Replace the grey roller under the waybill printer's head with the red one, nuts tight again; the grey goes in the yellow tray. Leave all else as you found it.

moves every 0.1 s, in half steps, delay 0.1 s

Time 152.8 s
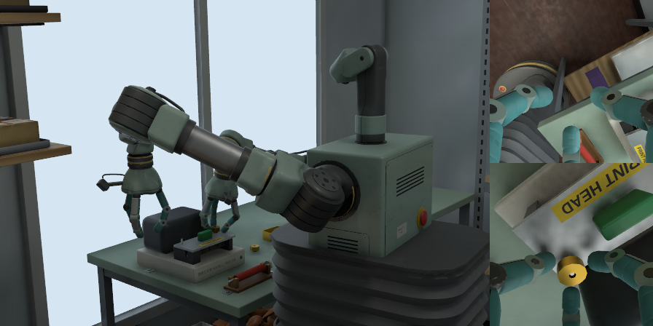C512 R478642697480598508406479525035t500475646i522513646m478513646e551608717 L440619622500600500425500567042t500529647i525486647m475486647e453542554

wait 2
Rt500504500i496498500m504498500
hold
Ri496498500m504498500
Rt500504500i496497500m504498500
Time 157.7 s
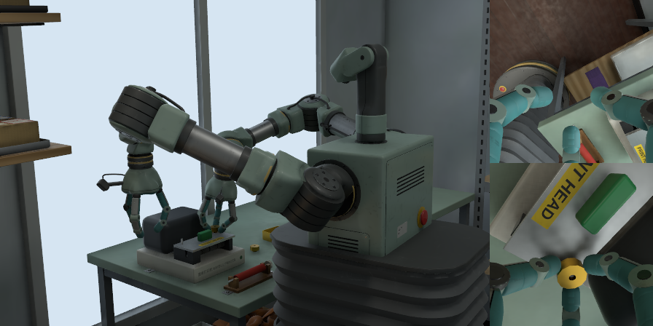C512 R478643697480598508417479551026t500480645i518512646m481511646e552565718 L440620622500600500425500567042t500529647i525486647m475486647e453542554

R503496500496520502500
R504488498488564505500
R504484498478608510500
R504484498472638513500
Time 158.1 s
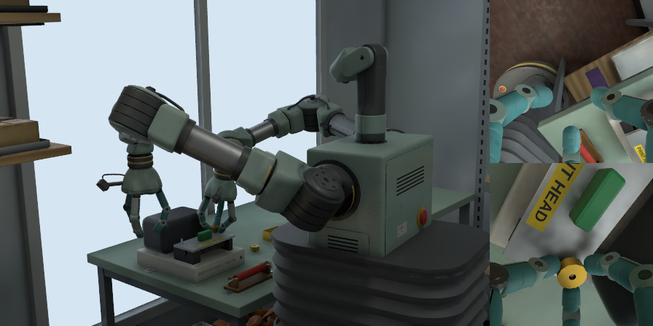C512 R478642697481598508433481572027t500480645i518512646m481511646e552566718 L440620622500600500425500567042t500529647i525486647m475486647e453542554

R504490498469650513500t500501499
R504494498469654513500
R504498498469656513500
R503498500469656513500
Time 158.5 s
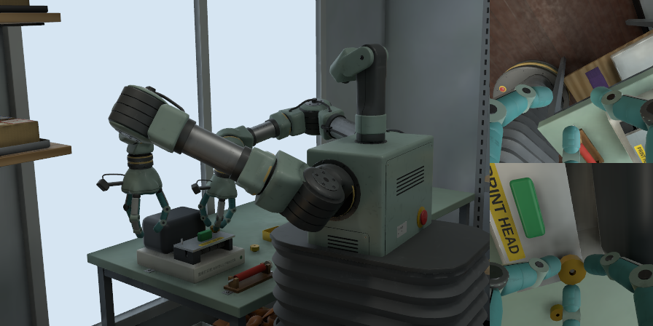C512 R478641697481598508497492600026t500480644i518512646m481511646e553568719 L440620622500600500425500567042t500529647i525486647m475486647e453542554

R501498499469656513500
R501498499469656513500t500498502i502500500m499500500
R503498500469656513500
R503498500469656513500
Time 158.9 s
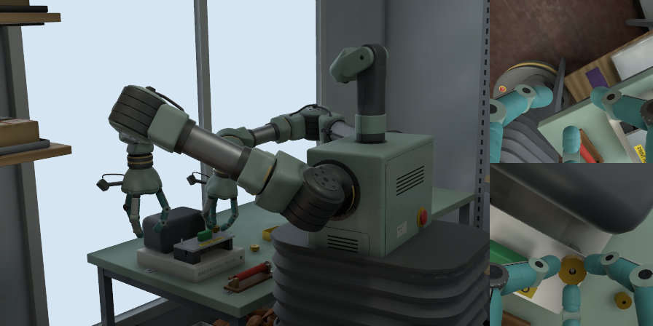C512 R478641697481598508579511560028t500479645i519512646m481511646e554574721 L440620622500600500425500567042t500529647i525486647m475486647e453542554

R503498500469656513500t500499500m499501500e499548504
R501496499469656513500t500498500i501500500
R501498499469656513500t500498501m499501500
R501498499469656513500t500498501i501500500
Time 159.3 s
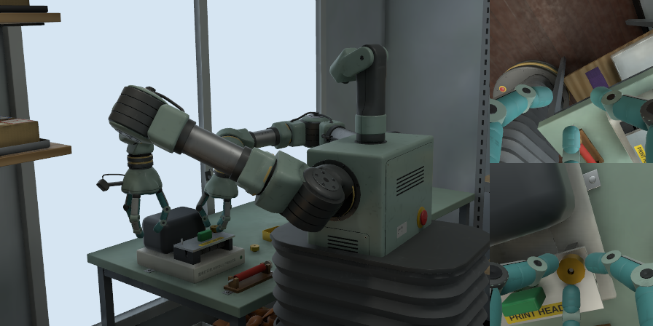C512 R478641697481598508595521478031t500477646i520512646m480512646e554581721 L440620622500600500425500567042t500529647i525486647m475486647e453542554

R501498499469656513500
R501498499469656513500
R501500499469654513500
R501502499469654513500
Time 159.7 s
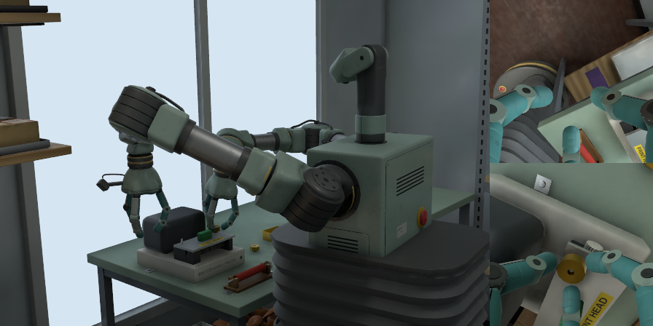C512 R478641697481598508545516412032t500476646i521512646m479512646e553587721 L440620622500600500425500567042t500529647i525486647m475486647e453542554

R501506499469656513500
R501508499469656513500
R500508500474634511500
R500504500482590508500
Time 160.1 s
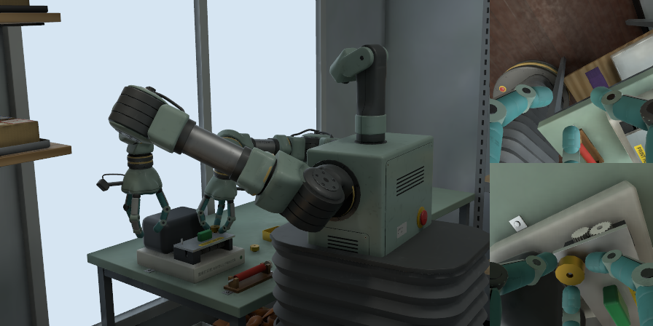C512 R478642697481598508465501406032t500476646i521512646m479512646e553595721 L440620622500600500425500567042t500529647i525486647m475486647e453542554

hold
R503500500
R503500500500506500500i501501501
hold
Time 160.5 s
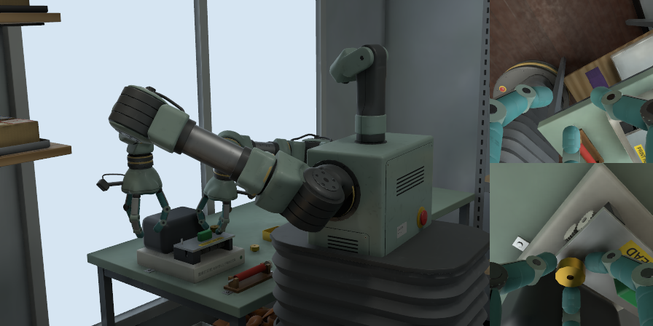C512 R478643697481598508447496415032t500476646i520511646m479512646e553596720 L440620622500600500425500567042t500529647i525486647m475486647e453542554

hold
Ri502501501
Rt500504500i497498500m503498500
hold
Rt500504500
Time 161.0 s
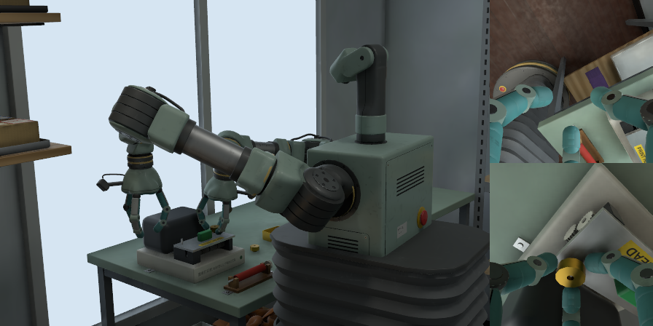C512 R478643697481598508447496416029t500478646i519511646m480511646e553596720 L440620622500600500425500567042t500529647i525486647m475486647e453542554

Rt500501500i500499500m501500500
Rt500505498i494496497m506497497
Rt500510496i488492494m513493494
Rt500513493i484490491m516490491
Rt500508496i490494495m510494495
R501496499504478498500
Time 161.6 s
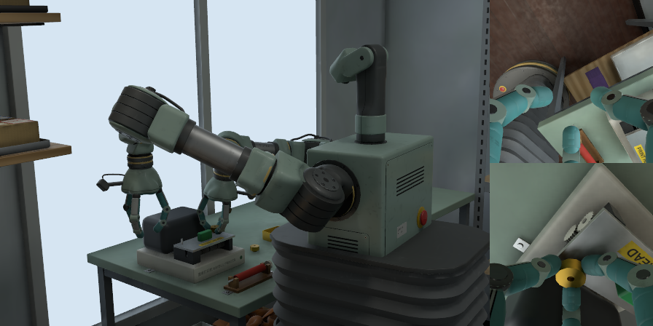C512 R478643697481598508447497415023t500481646i516510645m483510645e553596720 L440620622500600500425500567042t500529647i525486647m475486647e453542554

R501496499512434495500
R501496499521392492500
R501496499528364490500
R501496499529352489500
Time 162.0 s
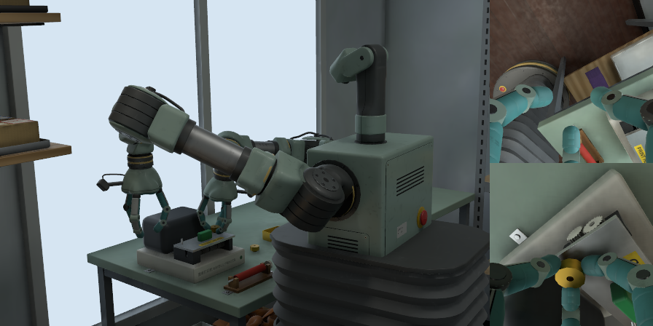C512 R478643697481598508479504402023t500480646i516510645m483509645e553593721 L440620622500600500425500567042t500529647i525486647m475486647e453542554

R503496500531346487500
R503496500531344487500
R501496499532344488500i492494496m509497496
R501496499532344488500
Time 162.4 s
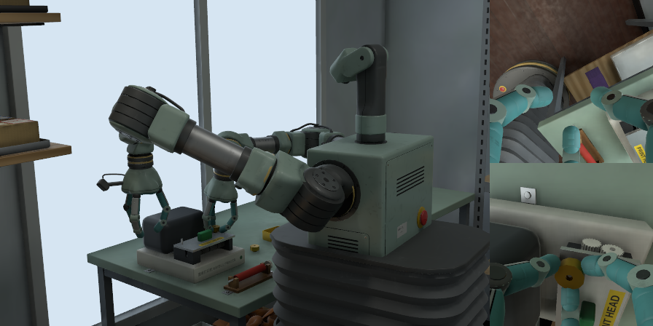C512 R478643697481598508549516414023t500480646i516510645m483508645e553587721 L440620622500600500425500567042t500529647i525486647m475486647e453542554

R501496499532344488500
R501496499531344487500
R501498499531344487500t500509496i491493495m507497498
R501498499531344487500
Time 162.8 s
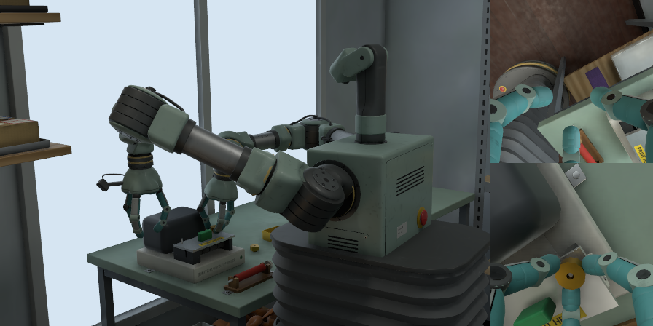C512 R478643697481598508596520483023t500480646i517510646m484509644e553581721 L440620622500600500425500567042t500529647i525486647m475486647e453542554

R501498499532344488500i489492494m507496498
R501498499532344488500
R501498499532344488500
R501498499531344487500t500509496i488491493m509495497
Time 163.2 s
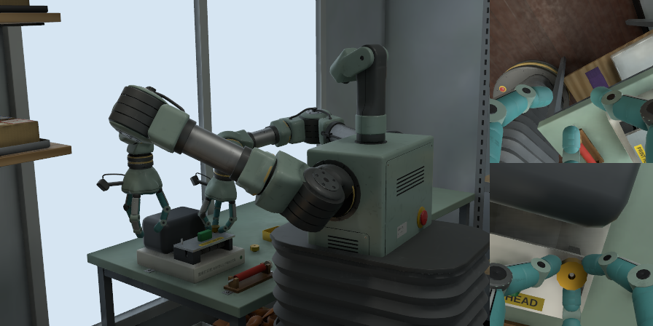C512 R478643697481598508570508571023t500481645i517510646m484510644e553573720 L440620622500600500425500567042t500529647i525486647m475486647e453542554

R501498499531344487500t500510496i487490492m510494496
R501498499531344487500t500511496i485489491m512493495
R501498499532344488500t500509496i487490492m510493495
R501498499532344488500t500507497i488491493m509494496
